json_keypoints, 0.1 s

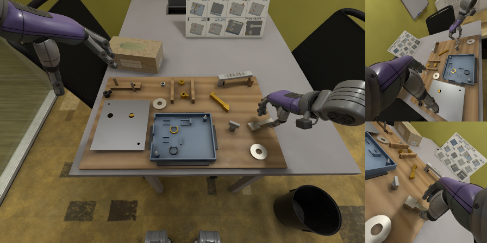R 464 -278 800, 0 0 -100, 94 34 0, 32, tips 15 23 124, 24 70 125, 6 71 125, -10 40 66. L 429 198 1014, 0 0 -100, -71 70 0, 96, tips 15 12 123, 21 -106 124, 4 -106 125, -13 -107 122. Base. Head 0 58. Camera 170 0 1246, 53 0 -85, 0 -100 0
{"right": {"points": [464.0, -278.0, 920.0, 439.9, -286.7, 800.0, 488.8, -269.1, 800.1], "thumb": [15.2, 23.3, 123.9], "index": [23.6, 70.0, 125.2], "middle": [6.4, 70.5, 125.0], "ring": [-10.0, 40.4, 66.0]}, "left": {"points": [428.7, 197.5, 1133.8, 387.4, 238.5, 1013.9, 469.7, 156.7, 1013.7], "thumb": [15.0, 12.0, 123.1], "index": [21.1, -105.7, 124.2], "middle": [4.0, -106.2, 125.3], "ring": [-12.5, -106.9, 121.5]}, "base": [0.0, 0.0, 0.000], "head": [0.002, 1.011]}

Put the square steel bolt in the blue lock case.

{"right": {"points": [467.6, -276.9, 909.5, 442.3, -285.4, 789.7, 491.5, -268.2, 789.4], "thumb": [15.3, 22.6, 124.2], "index": [23.7, 69.5, 125.3], "middle": [6.6, 70.1, 125.2], "ring": [-10.0, 40.4, 65.3]}, "left": {"points": [428.8, 197.5, 1133.7, 387.4, 238.5, 1013.8, 469.7, 156.7, 1013.7]}}
